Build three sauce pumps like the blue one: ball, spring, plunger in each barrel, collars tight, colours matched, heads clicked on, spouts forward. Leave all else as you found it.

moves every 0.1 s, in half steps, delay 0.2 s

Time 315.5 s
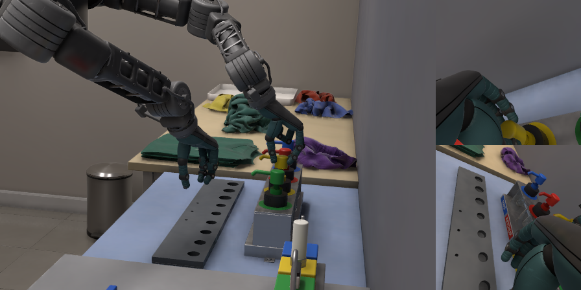C513 R494603605501600500564499576041t515519624i524574625m506575625r490540566e430516520 L543593621495600505404496472020t514472624i524438625m504436625r490457556e495518695

L500500500500464500500e484526471
L500500500500472500500
L500500502500482500500e489522487
L502506502500490498500
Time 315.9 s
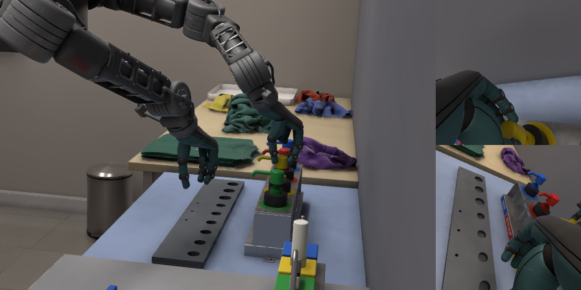C513 R494603605501600500564499576041t515519624i524574625m506575625r490540566e430516520 L543593621493600503415496447020t514472624i524438625m504436625r490457556e492522689

L500512500
L500516500502500500500
L498520502
L496524504
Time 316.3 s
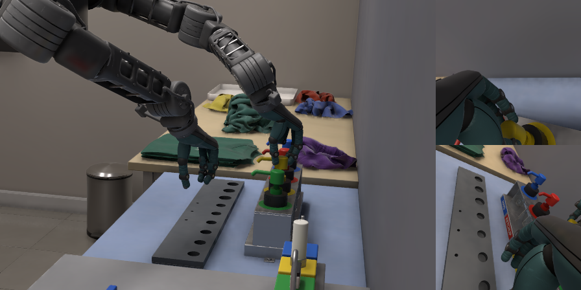C513 R494603605501600500565499576041t515519624i524574625m506575625r490540566e430516520 L544593621494600502419497442020t514472624i524438625m504436625r490457556e491525687

L494526506500500502500
L494524506
L494526506t505463484i497516494m501518493
hold
